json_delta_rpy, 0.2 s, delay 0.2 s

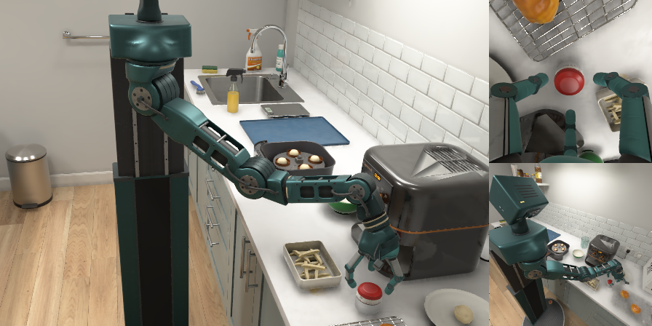R 475 484 93, -4 4 -100, -86 -51 2, 80, tips 0 -47 153, 42 24 153, -42 24 153. Base. Camera 1335 -107 878, -86 25 -44, 25 97 5

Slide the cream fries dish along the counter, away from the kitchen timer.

{"arm": {"position": {"x": 1.7, "y": -8.7, "z": 7.3}, "rotation": {"roll": 4.6, "pitch": 7.5, "yaw": -13.8}, "grip": 0.31, "thumb": {"thumb_x": 0.0, "thumb_y": 3.3, "thumb_z": 0.0}, "index": {"index_x": -3.0, "index_y": -1.4, "index_z": 0.0}, "middle": {"middle_x": 3.0, "middle_y": -1.5, "middle_z": 0.3}}}
